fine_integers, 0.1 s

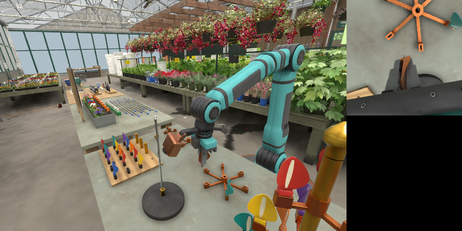R 579 -218 106, -3 -5 -100, 53 84 -6, 9. Base. Camera 1072 18 509, -75 -56 -35, -58 81 -5
57866,-21821,10578,-8677,-30017,853,901,0,0,0

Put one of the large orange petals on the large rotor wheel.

60051,-18975,8245,-9377,-29824,714,0,-4,9,2
